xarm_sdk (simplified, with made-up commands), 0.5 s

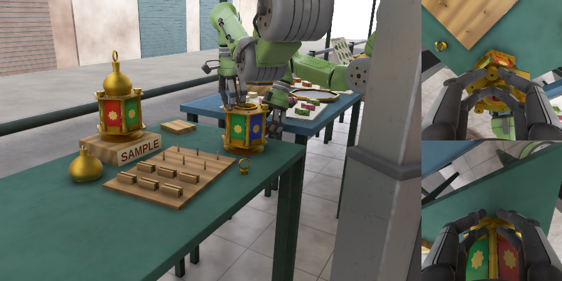R 492 -44 41, -7 37 -93, -98 -18 0, 16, tips 19 -16 146, 18 16 147, -18 16 146, -18 -16 146. L 460 97 162, -1 -12 -99, 100 -6 0, 17, tips 20 17 146, 18 -16 146, -18 -6 142, -18 5 143. Base. Camera -495 582 422, 87 -37 -34, -39 -92 0
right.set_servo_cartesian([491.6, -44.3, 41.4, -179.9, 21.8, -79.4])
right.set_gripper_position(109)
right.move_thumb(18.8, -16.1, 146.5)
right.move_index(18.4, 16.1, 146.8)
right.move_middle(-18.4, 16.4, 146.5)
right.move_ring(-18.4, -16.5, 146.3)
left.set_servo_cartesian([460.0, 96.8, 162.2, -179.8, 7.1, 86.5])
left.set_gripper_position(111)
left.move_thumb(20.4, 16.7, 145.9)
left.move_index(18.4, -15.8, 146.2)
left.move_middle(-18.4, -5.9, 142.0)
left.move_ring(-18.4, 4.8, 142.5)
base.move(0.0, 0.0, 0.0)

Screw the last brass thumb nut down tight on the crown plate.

right.set_servo_cartesian([489.4, -44.2, 34.6, -179.8, 21.2, -79.6])
right.move_thumb(18.8, -16.2, 146.5)
right.move_index(18.4, 16.4, 146.9)
right.move_middle(-18.4, 20.8, 148.6)
right.move_ring(-18.4, -17.4, 146.9)
left.set_servo_cartesian([459.5, 93.0, 165.4, -179.7, 7.2, 86.1])
left.set_gripper_position(186)
left.move_thumb(19.1, 23.2, 145.6)
left.move_index(18.4, -22.2, 145.8)
left.move_middle(-18.4, -16.2, 143.6)
left.move_ring(-18.4, 16.2, 144.2)
